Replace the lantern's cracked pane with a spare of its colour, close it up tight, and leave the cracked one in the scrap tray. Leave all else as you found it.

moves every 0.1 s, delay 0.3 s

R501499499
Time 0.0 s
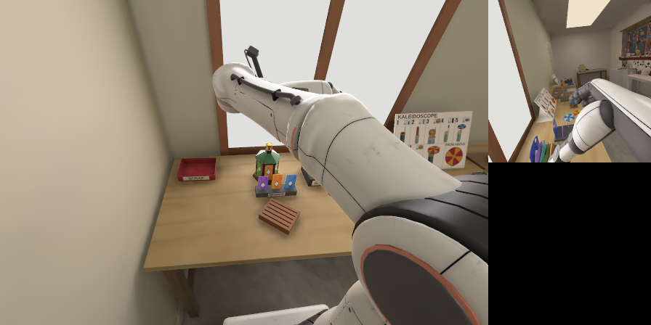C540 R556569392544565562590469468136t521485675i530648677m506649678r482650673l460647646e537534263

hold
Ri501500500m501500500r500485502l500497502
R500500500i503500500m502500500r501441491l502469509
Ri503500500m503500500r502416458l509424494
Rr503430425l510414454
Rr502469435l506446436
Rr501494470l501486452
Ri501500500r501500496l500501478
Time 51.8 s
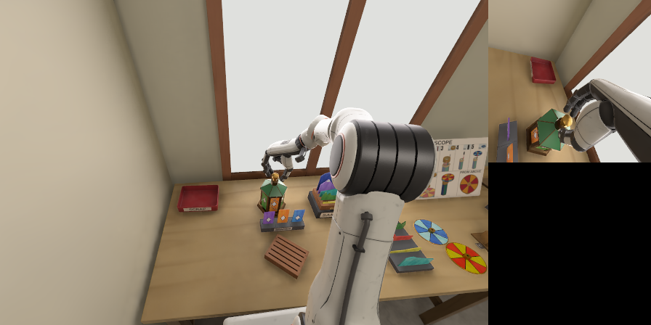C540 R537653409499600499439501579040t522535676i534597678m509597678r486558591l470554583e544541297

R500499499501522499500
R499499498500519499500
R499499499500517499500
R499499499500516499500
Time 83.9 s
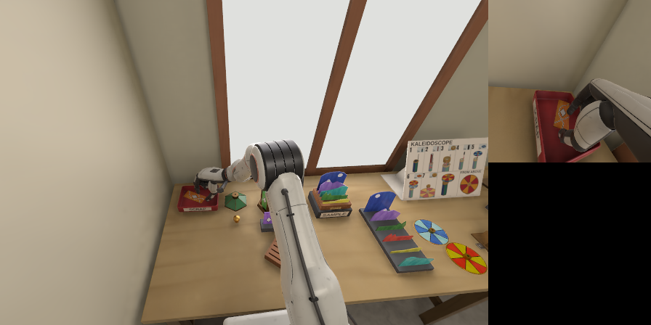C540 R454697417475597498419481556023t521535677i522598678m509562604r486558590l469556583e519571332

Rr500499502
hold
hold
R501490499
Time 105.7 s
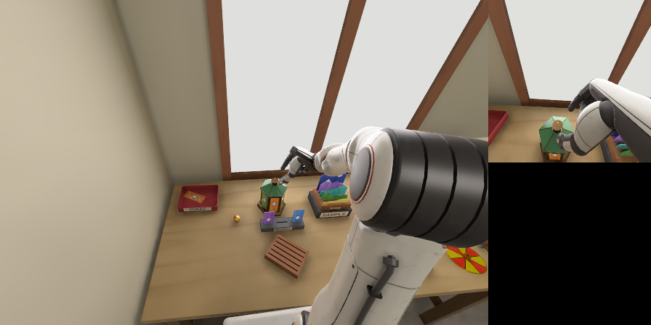C540 R544650407455588513523497597040t521524677i521609678m509562605r486557591l470555582e544537285

Rt500499500i500502500m500500501
Rt500491502i502511502m499501517
Rt500477502i506525502m498513545
Rt500467499i507528500m498554565
Rt501472497i509525497m499583552
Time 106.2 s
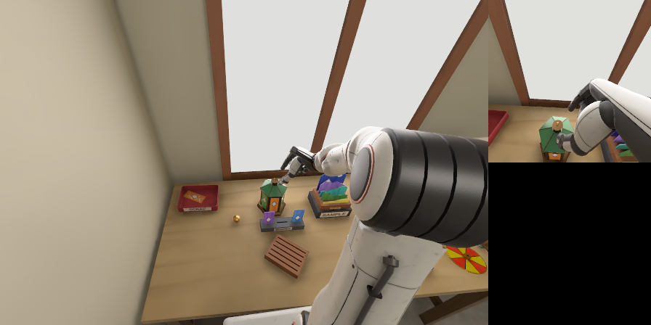C540 R544650407455588513523497597049t521518678i522617680m508561616r486557594l469555584e544537285

Rt500482497i507516497m502560526
Rm503533502
Rm502514499
hold
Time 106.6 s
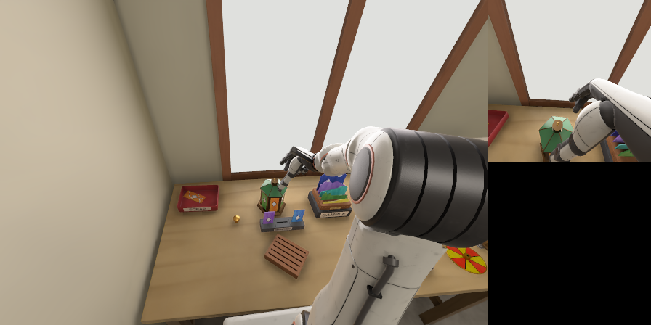C540 R544650407455588513523497597136t521486675i533648677m508638679r486557594l469555584e544537285

R498499499501499500500t500509502i500496501m500493501
R492499496501495499500t500515502i500491501m500487501
R484499493502490497500t500517501i500489500m500488500
R475498490503484495500t500512500m500490500
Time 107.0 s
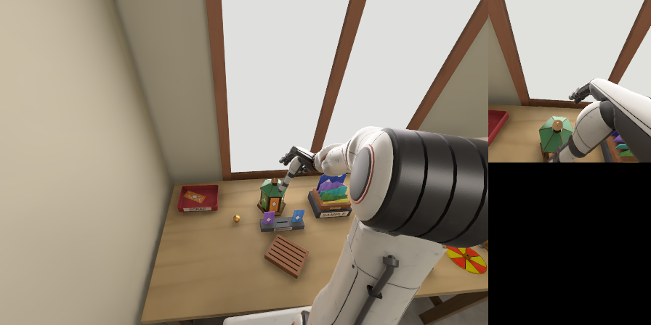C540 R544650407455588513522497597136t521486675i533646678m509646678r486557594l469555584e544537285

R468498487504479493500t500510500i501493499m500489500
R464498485504477493500t500512500i501489500m500488500
R462498484504476493500t500512500i500488500m500488500
R461498484504475493500t500510500i500488500m500488500
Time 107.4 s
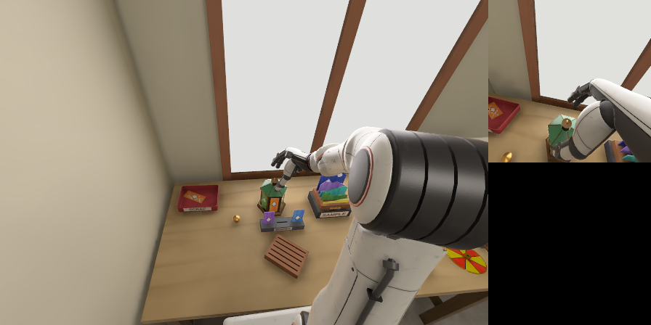C540 R532649402461592506495491599102t521506677i534632678m509627678r486557594l469555584e543537283

R461500484504475494500t500509500i500489500m500488500
R463507485504474494500t500509500i500488500m500488500
R467515486504475493500t500509500i500488500m500494500
R470523487504475493500t500508500i500490500m500494500
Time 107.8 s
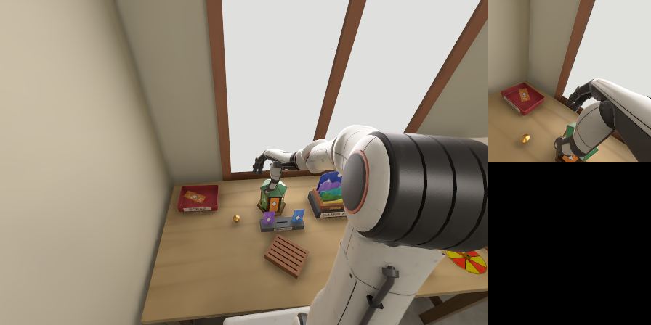C540 R517649396470595500462488592076t521518677i534618678m509614678r486557594l469555584e541536283

R472528488504475494500t500502500i500495500
R474530489503476494500t500503500i500497500
R476530490504476493500t500502499i500497499m500498499
R481533492504475493500t500508498i500495499m500495498r500500497l501501497
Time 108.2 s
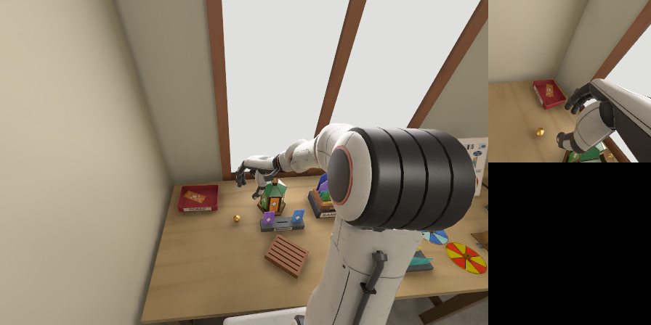C540 R505659390482598496429490570056t521528677i534605678m509605678r486557594l469555584e539538290

R488535494504476494500t500501500i500500501m500499500r500499500l501500500
R493535496504478494500i500502501m500501501r500500501
R496531497503481495500
R498523498502489497500l500500501
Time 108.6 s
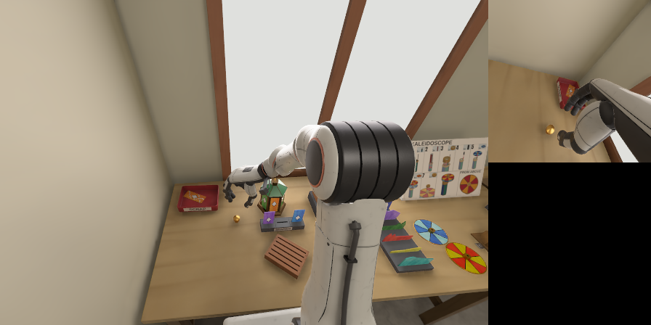C540 R497673387494600497408496538047t522533676i534601678m509601677r486557592l470556583e536544303

R500516499501496499500
R501507499501499500500
hold
R501499499
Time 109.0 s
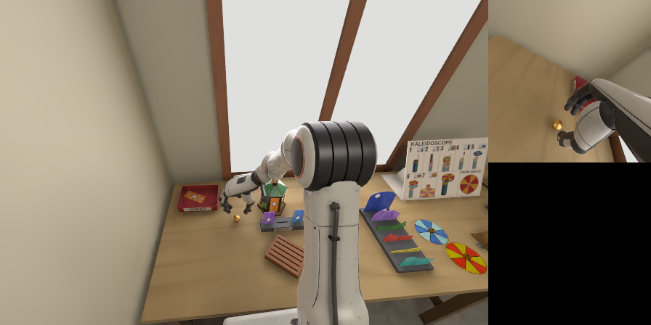C540 R496685386500600500402500520053t521530677i534604678m509603678r486557594l470555584e534548311

hold
hold
hold
hold
hold
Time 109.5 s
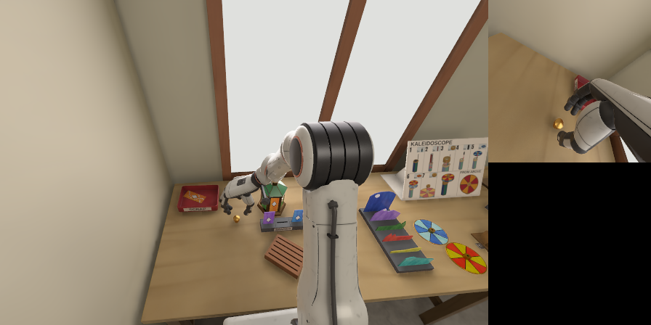C540 R496685387500600500402500520053t521530677i534604678m509603678r486557594l470555585e534549311

R501499499
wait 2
Rt500501500i500498500m500499500
R501502499t500505500i500494500m500494500
R500507499i500494500
R500513499t500505500i500494500m500494500
R500517499t500504500i500494500m500494500
R500518500t500504500i500494500m500494500
R500518499t500504500i500493500m500494500
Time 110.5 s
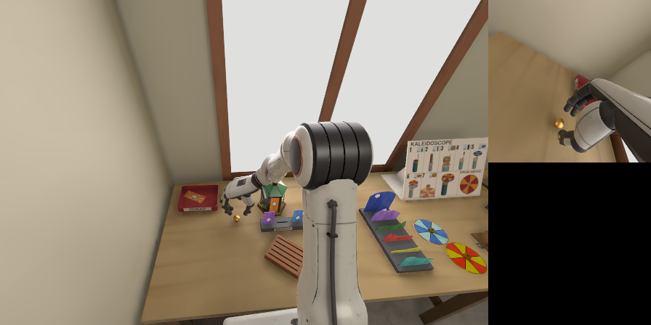C540 R496687387500600500402500520043t521534677i534598678m509598678r486557594l470555585e534550313

R500514499t500504500i500493500m500494500
R501510499t500504500i500497500m500494500
Rt500505500i500500499m500494500
Rt500505500m500494500
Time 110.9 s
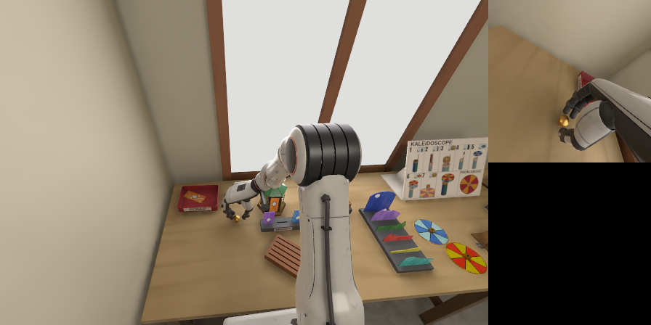C540 R496696387500600500402500520029t522539677i534589679m509590678r486557594l470555585e534554318

Rt500503499i500496499m500498499
Rt500510497i499492499m500495497r500500497l500501497
R500500499t501518495i498489498m500492496r500500496l501500496
Rt501517495i499492498m500492496r500500496l501501496
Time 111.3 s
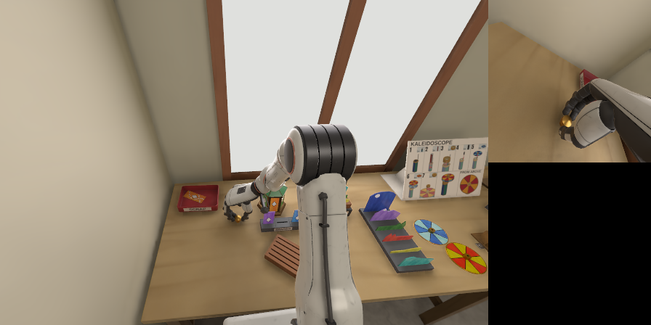C540 R496697387500600500402500520024t522542677i534588678m509585679r486557594l470555585e534554318

Rt501515496i499494498m500493497r500500496l501501496
Rr500500496
R501498499r500500496l500501497
R501491499t502514496i499493498r500501496l500501497
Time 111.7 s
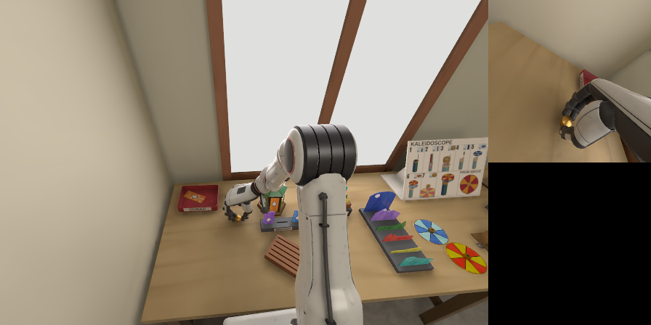C540 R496697387500600500402500520021t521543676i534585678m509585678r486557590l470556580e533554318

R502483500
R507475503500497500500r499501496l500501497
R513470506500494500500
R520464511499492500500t501515496r499501497l500501497
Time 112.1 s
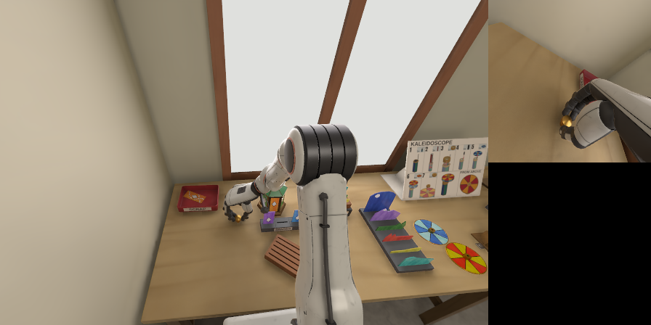C540 R496694387500600500402500520021t522543676i534585678m509585678r486558584l470558576e534552316

R526460514499489500500t502518495i498492497m499492496r500502498
R530457516499487500500t502520494i498490497m499491496r500502498
R531456516499487500500t502521494m499490496
R532456517499487499500r500502499
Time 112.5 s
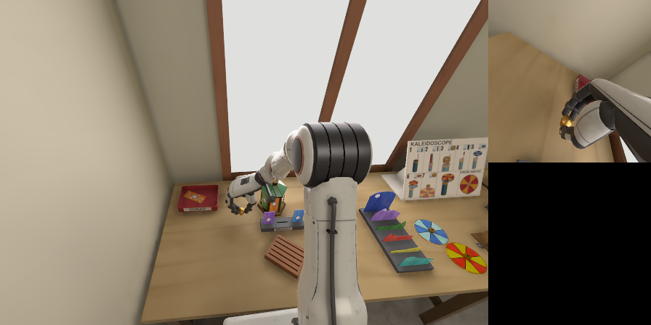C540 R502682390500600500401500510021t522543676i534585678m509585678r486559581l469559573e537550313

R532457517499487499500
R533458518499487499500
R533460518499488499500
R534466519499488499500
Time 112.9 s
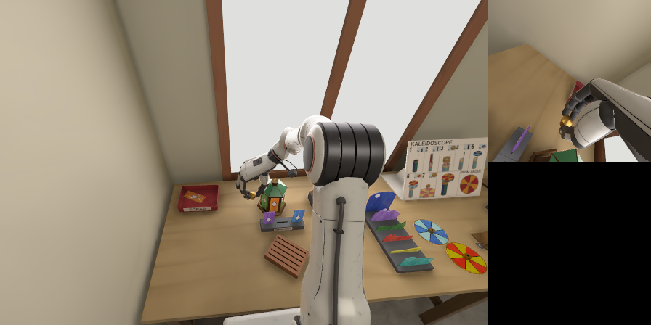C540 R517661398500600501401500488020t522543676i534585678m508585678r486561580l469559572e542551315

R532475518499489500500
R528487515499492500500
R521496511500494499500
R512504506
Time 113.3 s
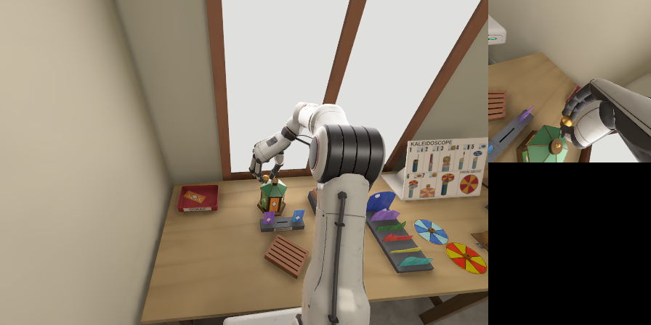C540 R530648406499600501404500473020t522543676i534585678m508585678r486561580l469559572e546558322

R505508502
R501506500
hold
hold
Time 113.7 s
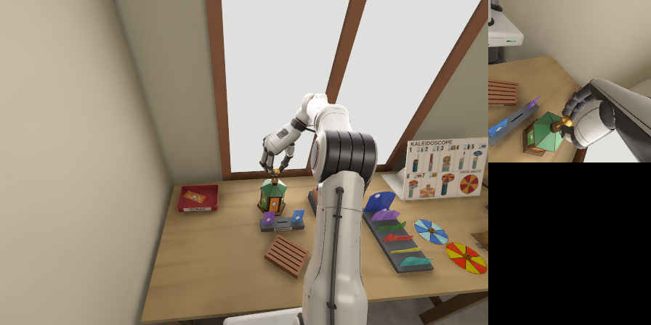C540 R537647410499600500406500466020t521543676i534585678m508585678r486561580l469559572e549562326

R500499499
hold
hold
R499502498
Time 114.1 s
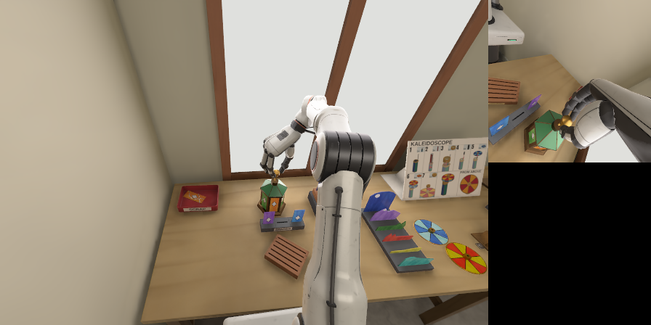C540 R537648410500600500406500466020t521543676i534585678m508585678r486561580l469559572e549563326

R499504498i498489496
R499505498
R500504498t502517495i498491497m500492496
R500503498t502514496i498493497m500494497
R500501499
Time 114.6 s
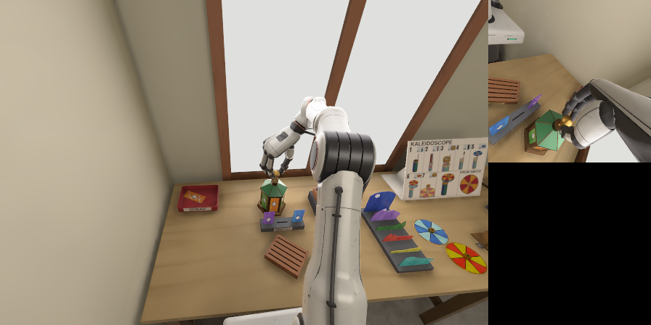C540 R537650409500600500406500466020t521543676i534585678m508585678r486561580l469559572e548563326

R500501499i498493498
R501502499
R501502499t502516496i499491498
R500503500t503518495i499490497m500492497
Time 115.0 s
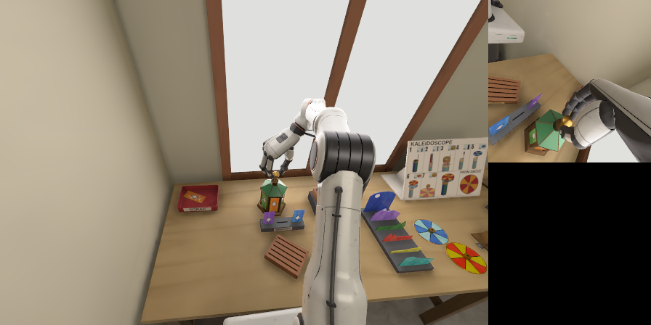C540 R537651409500600500406500466021t521543676i533586677m509585678r486561580l469559572e548563326

R500505500t503521494i498489496m500491496
R500506499
hold
hold
